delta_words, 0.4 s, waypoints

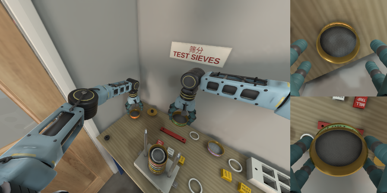R 178 386 325, 1 100 1, -93 0 37, 68, tips 18 -42 131, 19 42 131, -19 43 131, -19 -42 131. L -82 530 526, 0 100 0, -93 0 -36, 87, tips 19 52 131, 19 -51 131, -19 -51 131, -19 51 132. Base. Camera 602, 0 61 79, 100 0 0

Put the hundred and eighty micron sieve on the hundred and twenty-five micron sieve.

R left 74 up 99 near 91 tipnear 1 ccw 28 close 15t500510500i500484499m500482499r500517499 L right 0 tipaway 0 open 1t500500500i500500500m500500500r500501500 B500500500
